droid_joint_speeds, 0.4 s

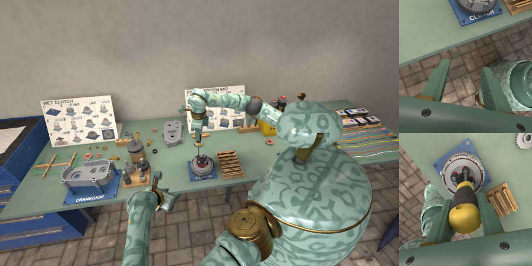R joints 106 4 -74 72 -141 138 161, 512 10 259, 1 -1 -100, 58 -82 1, 32. L joints 68 89 -60 126 134 -66 -24, 403 274 174, 23 -63 -74, -94 -34 0, 42. Torso joints 304. Base. Camera 34 467 865, 54 -52 -67, -70 -71 -1

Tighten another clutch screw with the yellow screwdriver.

[0.16, 0.03, -0.17, -0.02, 0.33, -0.20, -1.51, 0.80, 0.00, 0.00, 0.00, 0.00, 0.00, 0.00, 0.00, 0.62, 0.001, 0.000, 0.000, 0.000]
